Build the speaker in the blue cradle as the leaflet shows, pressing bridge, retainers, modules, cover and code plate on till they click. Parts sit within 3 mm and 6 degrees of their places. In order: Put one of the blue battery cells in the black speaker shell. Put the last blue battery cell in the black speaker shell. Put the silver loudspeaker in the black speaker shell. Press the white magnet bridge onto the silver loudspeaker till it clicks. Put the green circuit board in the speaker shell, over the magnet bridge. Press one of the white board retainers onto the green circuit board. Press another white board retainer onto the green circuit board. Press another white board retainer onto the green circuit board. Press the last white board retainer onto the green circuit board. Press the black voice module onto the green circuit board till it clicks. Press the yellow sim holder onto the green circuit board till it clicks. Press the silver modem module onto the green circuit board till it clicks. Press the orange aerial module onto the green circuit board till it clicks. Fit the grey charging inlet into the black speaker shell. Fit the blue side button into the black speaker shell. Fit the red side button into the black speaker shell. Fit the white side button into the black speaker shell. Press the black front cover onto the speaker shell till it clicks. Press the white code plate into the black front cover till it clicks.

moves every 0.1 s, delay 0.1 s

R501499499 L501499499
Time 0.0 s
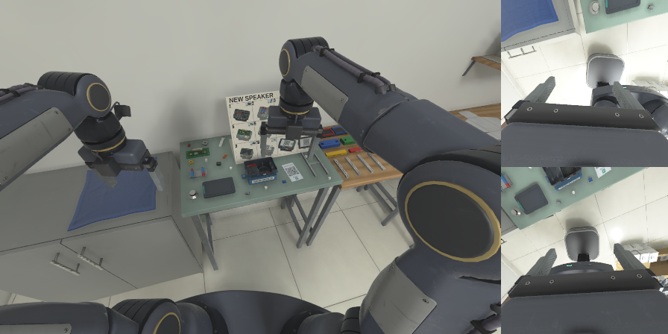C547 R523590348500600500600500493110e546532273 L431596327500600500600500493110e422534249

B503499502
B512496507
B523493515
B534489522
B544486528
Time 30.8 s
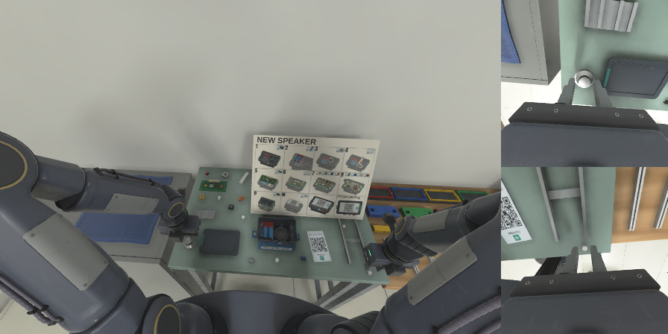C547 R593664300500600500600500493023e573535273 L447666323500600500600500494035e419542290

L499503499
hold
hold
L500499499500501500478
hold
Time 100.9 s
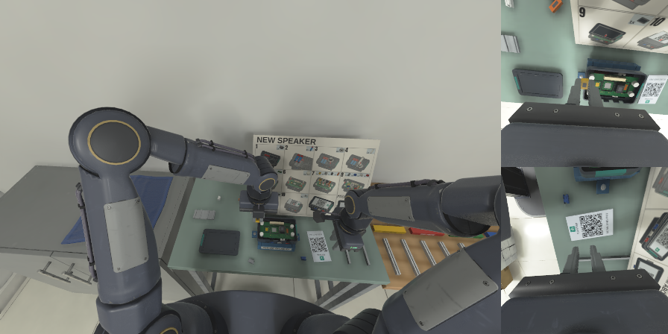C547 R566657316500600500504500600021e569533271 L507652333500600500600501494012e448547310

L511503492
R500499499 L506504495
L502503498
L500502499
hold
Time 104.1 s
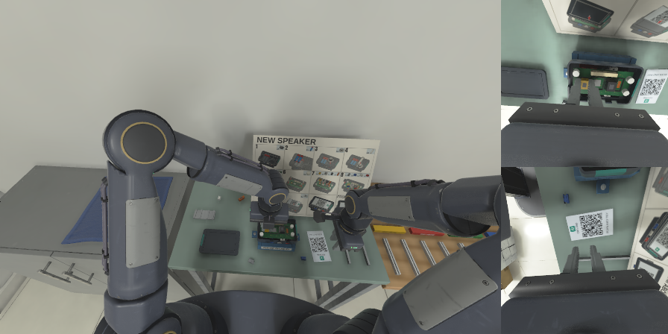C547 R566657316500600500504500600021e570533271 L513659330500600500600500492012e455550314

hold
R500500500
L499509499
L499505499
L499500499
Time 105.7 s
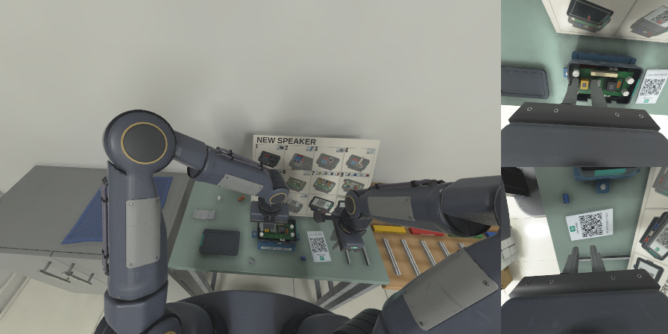C547 R566657316500600500504500600021e570533271 L513659329500600500600500492022e456550313

hold
hold
L499493499
L495488499500499499519
L481489500496496496500
L465492501491491494500
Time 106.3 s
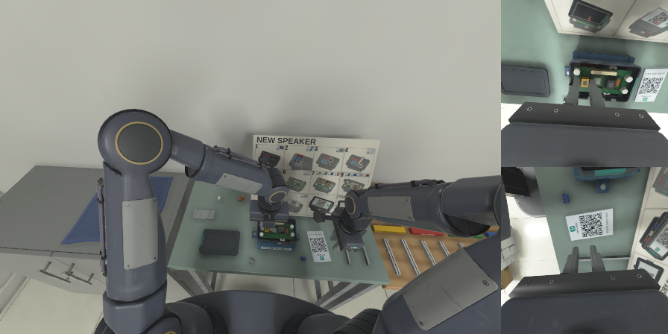C547 R566657316500600500504500600021e570533271 L513656329500600500600500493017e454548312

L451496507489485493500
L444499514488480494500e448506495
L447503527486477495500e457514503
L457506539486475496500e472521513
L475510550485475498500
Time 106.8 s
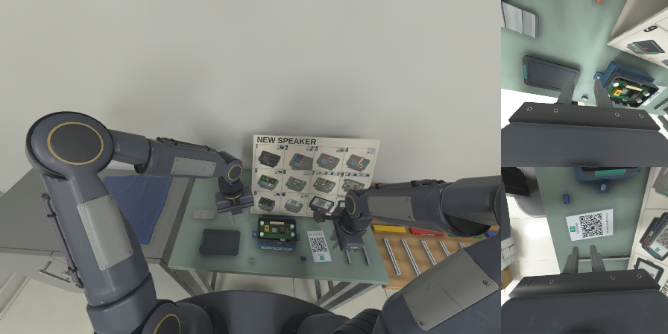C547 R566656316500600500504500600021e570533271 L489654337514597482597490523036e430550310

L492512554484477499500
L506512549485482498500
L512511540488487497500
L513508530492492499500
L511506521
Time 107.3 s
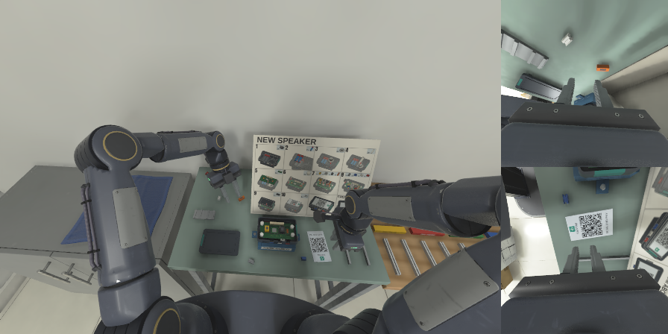C547 R566656315500600500504500600021e570533270 L484660362529589464581498559036e430569326

L508503514
L505502508501500500500
L502501505
L501501502
hold
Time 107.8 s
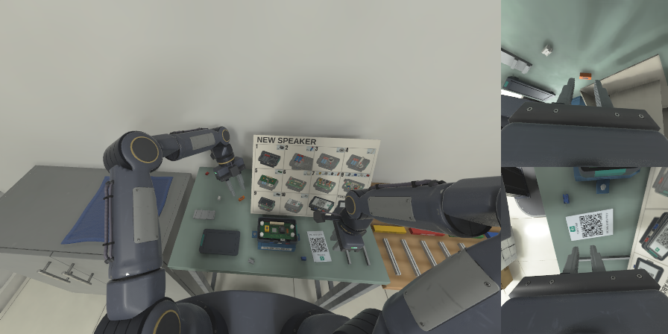C547 R566656315500600500504500600021e570533270 L488662370529588462579500561036e436576332

hold
hold
L501502498
L502505497
L502507496
L503508495
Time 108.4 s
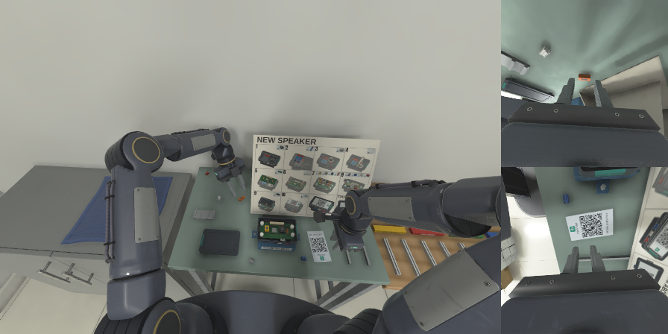C547 R566656315500600500504500600021e570533271 L489664370529588462579500561036e436576332

L503509495500499500500
L503509495
L502508495
L502506496
hold
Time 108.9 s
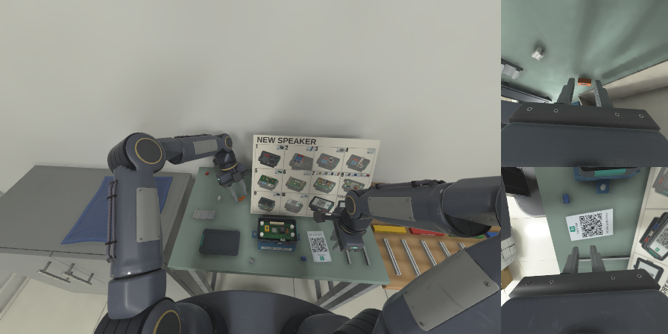C547 R566656315500600500504500600021e570533271 L490669368530588462578500562036e436578333

hold
L500499499500500500478
hold
hold
hold
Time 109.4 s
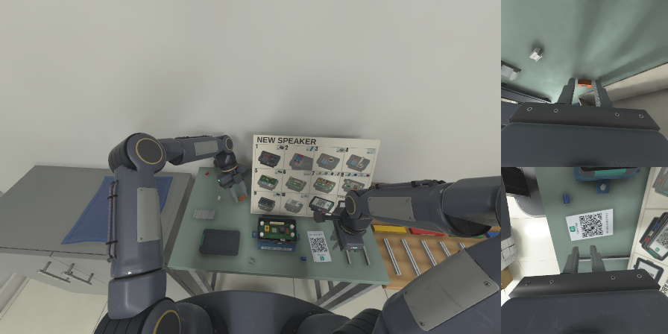C547 R566656315500600500504500600021e570533271 L491670367530588462578500562028e436578333

hold
hold
L497498498500500500490
L494496497
L490496497
L488498496e489499497
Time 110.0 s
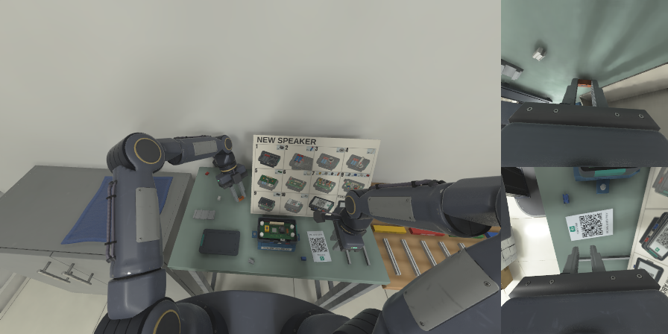C547 R566656315500600500504500600021e570533271 L490669367530588462578500562024e436577332

L487499495
L488500495
L491501496
L493503497501500500512
L495502498
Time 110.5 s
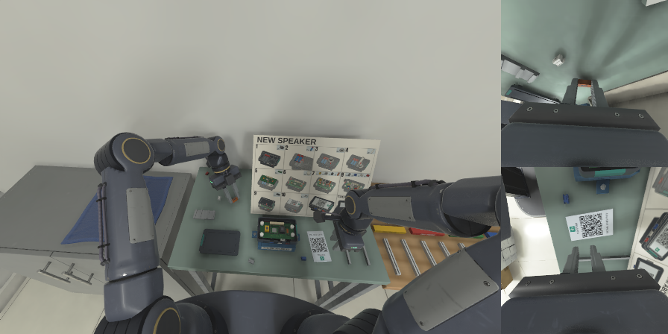C547 R566656315500600500504500600021e570533271 L484669365530588462578500562024e431576331

L498500498500500500500
hold
hold
L500495499
L500490499
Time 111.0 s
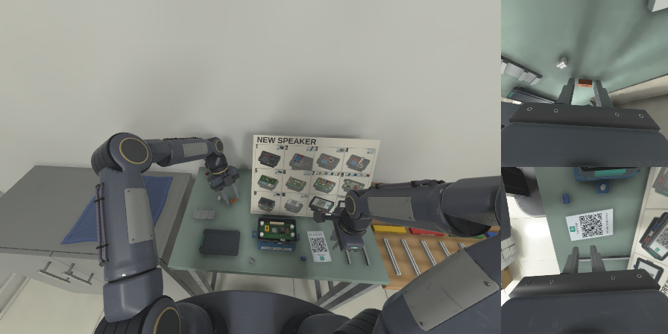C547 R566656315500600500504500600021e570533271 L482669365530588463578500562036e430576330

L500491500504500503500
L500494500509500507500
L499495500513500510500
L499495501515500512500
L498494501516500513500
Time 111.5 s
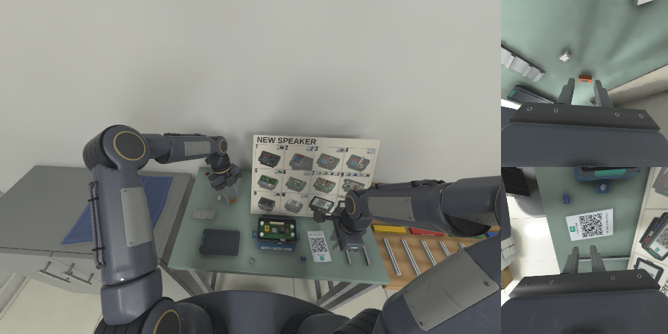C547 R566656315500600500504500600021e570533271 L482666365519595476578500562036e433568326

L499494501515500512500
L499495500513500510500
L499496500511500508500
L499497500506500505500
hold
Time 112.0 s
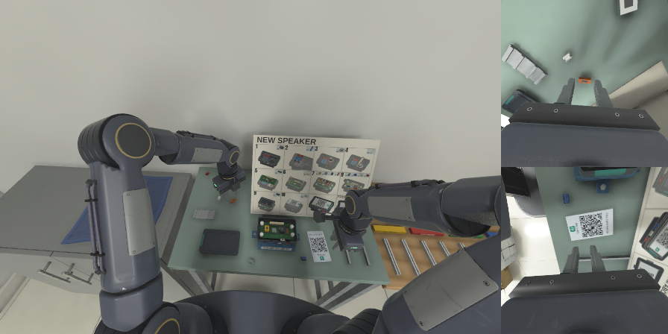C547 R566656315500600500504500600021e570533271 L482664366501600500578499562036e442556319

hold
hold
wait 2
L498499504501504500500
L496498510501510500500
L494497517501518500500
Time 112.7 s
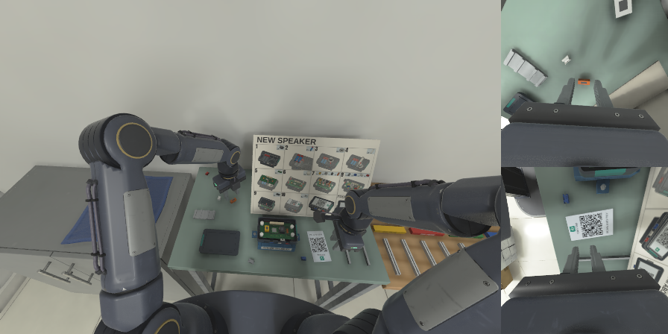C547 R566656315500600500504500600021e570533271 L481663367500600501581500558036e443556319

L492497523501526500500
L490498527501535500500
L490499529501540500500e484522514
L490499529502542500500
L490500527502540500500
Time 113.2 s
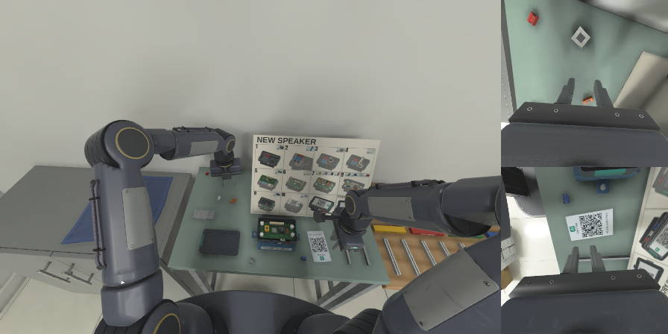C547 R566656315500600500504500600021e570533271 L477663381501600502600499504036e437563324

L491500524501535500500
L492501522501528501500
L493501520501521501500
L495501516501513500500
L495501511501507500500
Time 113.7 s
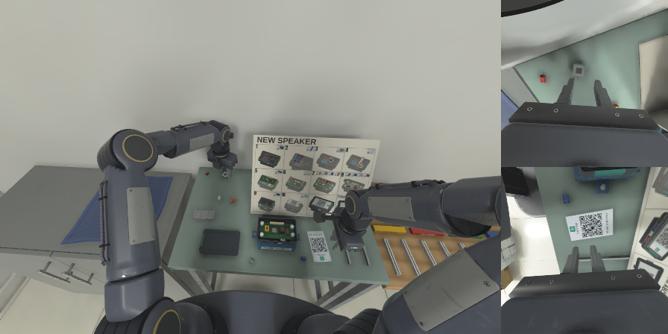C547 R566656315500600500504500600021e570533271 L472663394502600502588500452036e434573330

L497501508
L499500505
hold
L499499500
hold
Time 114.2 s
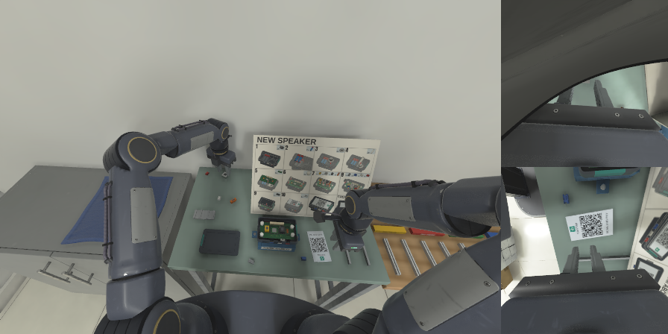C547 R566656315500600500504500600021e570533271 L471664397502600503586500449036e435576332

hold
hold
L501502498
L501505498
L500508499
L500510499
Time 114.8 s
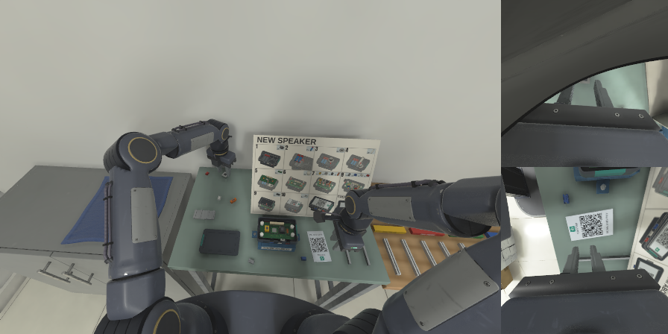C547 R566656315500600500504500600021e570533271 L471665397502600503586500449036e435577332

L500508499
L500504499
L500502499
hold
hold
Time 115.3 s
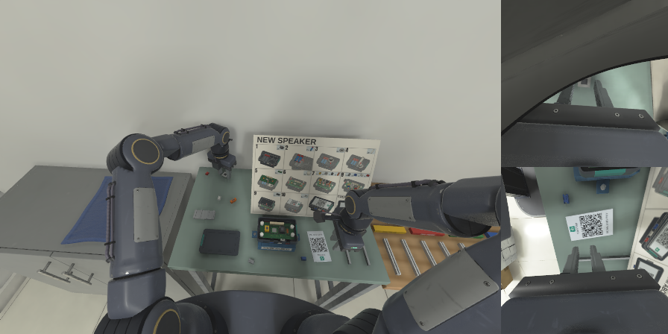C547 R566656315500600500504500600021e570533271 L471669397502600503586500449036e435579333

L500499500500501500476
hold
L500499499500500500500
hold
hold
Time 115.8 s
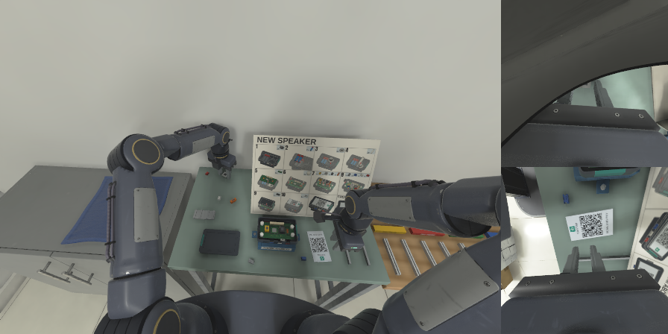C547 R566656315500600500504500600021e570533271 L471669397502600503585500448035e435579333

hold
hold
hold
L500493499
L501486496
L504479484499500499500
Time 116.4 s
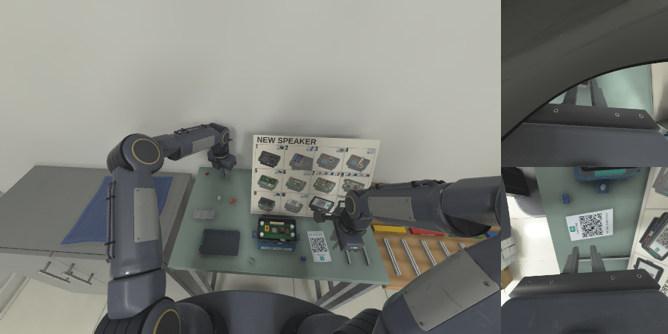C547 R566656315500600500504500600021e570533270 L471668397502600503586500448022e435578333

L507477469
L512480454e490469479
L517484443499501500500e491468476
L519488439499507500500
L521491438499515500500
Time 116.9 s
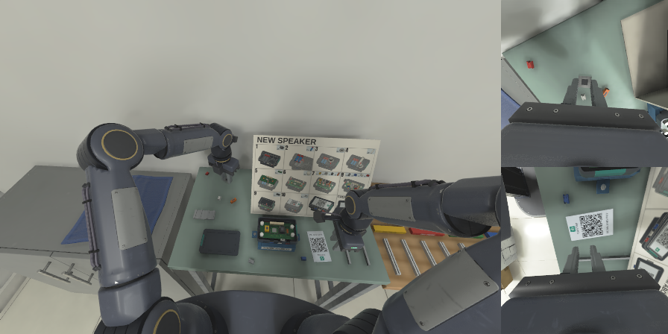C547 R566656315500600500504500600021e570533271 L477658379502600502585499448022e431564323

L523492438499524500500
L526492439499532500500
L529492442500537500500
L533492443500541499500e505493494
L538492450500538499500e511499502
